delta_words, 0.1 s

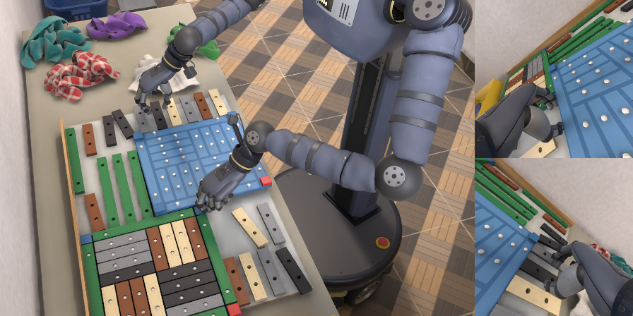R -232 1021 1137, -2 100 -1, -95 -3 -30, 32, tips 15 23 124, 24 71 125, 6 70 125, -10 40 66, -21 39 59. L -51 1034 803, 0 100 0, 90 0 44, 34, tips 15 -23 124, 24 -71 125, 6 -71 125, -10 -40 66, -22 -39 60. Base. Camera 1810, 0 74 68, 100 0 0

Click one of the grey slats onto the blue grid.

R right 0 open 1t500500500i499499500m500500500l500500500 L up 9 away 2 tipaway 0 open 1t501500500i501500500m500501500r500500500l501500500 B500500500
